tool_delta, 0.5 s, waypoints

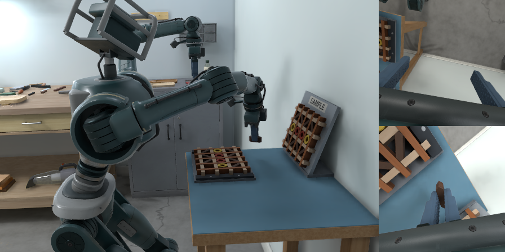R 232 410 1179, 12 97 23, 34 -26 90, 11. L 16 211 1431, 0 100 0, -4 0 100, 110. Base. Camera 491, -1 29 96, 100 3 0

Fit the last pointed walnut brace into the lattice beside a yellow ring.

R594345454523499535490 L500500500 B500500500
